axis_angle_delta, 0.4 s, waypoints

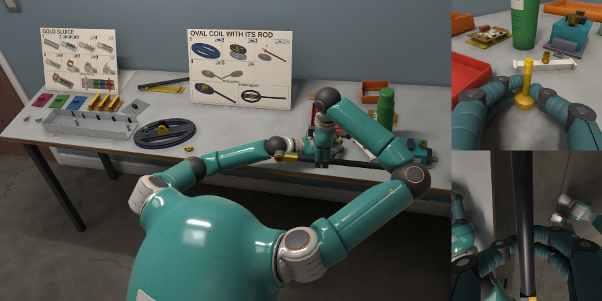R 473 -117 162, -4 9 -100, -92 -38 0, 12, tips 0 -16 144, 12 13 146, -12 13 146. L 677 -89 23, 65 -68 -34, -72 -69 1, 8, tips 0 10 146, 12 -10 147, -12 -21 147. Base. Camera -461 -550 1234, 55 47 -69, 52 -84 -16

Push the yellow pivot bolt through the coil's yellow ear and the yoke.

right position: 0.0 0.0 0.0; rotation: -0.91 -0.41 -0.02 0.1; gripper: 0.0; thumb: 0.0 2.9 -1.6; index: 0.0 -2.4 -1.2; middle: 0.0 -2.2 -1.1
left position: 0.0 0.0 0.3; gripper: 0.0; thumb: 0.0 -0.6 -0.3; index: 0.0 0.5 -0.2; middle: 0.0 0.6 -0.2
base: 0.0 0.0 0.0
